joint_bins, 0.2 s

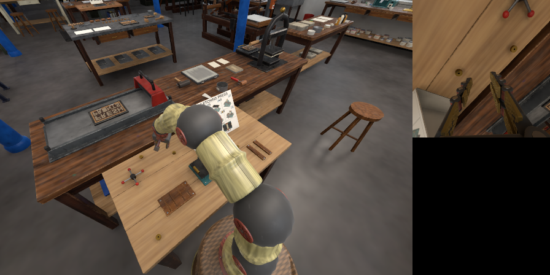R joints -8 11 51 71 -1 23 46, 730 92 123, 39 5 -92, 55 79 27, 43. Torso joints 276. Base. Head -29 48. Camera 48 155 906, 58 -32 -75, -48 -88 0

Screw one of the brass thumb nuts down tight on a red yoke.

118 158 112 102 127 157 121 84 128 128 128 128 128 128
